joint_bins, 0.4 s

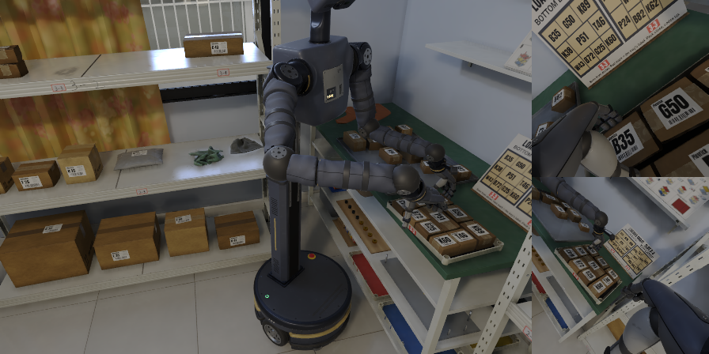R joints 56 49 -60 84 104 -61 -56, 559 -195 296, 3 13 -99, 23 96 14, 96, tips 15 -12 123, 21 106 124, 4 106 125, -13 107 122, -28 104 102. L joints 7 13 -9 87 -9 -81 68, 484 306 64, -10 -17 -98, -51 -84 20, 79, tips 15 0 125, 21 -94 125, 4 -94 126, -12 -94 122, -27 -93 108. Torso joints 923. Base. Camera 807 -1077 940, -60 61 -52, 73 68 -4

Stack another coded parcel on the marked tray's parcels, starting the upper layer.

128 128 128 128 128 128 128 255 128 128 128 128 128 128 128 128 128 128 128 128 128 128 128 128 128 128 129 128 127 128 210 128 128 128 128 128 128 128 128 128 128 128 128 128 128 128 128 128 128 128
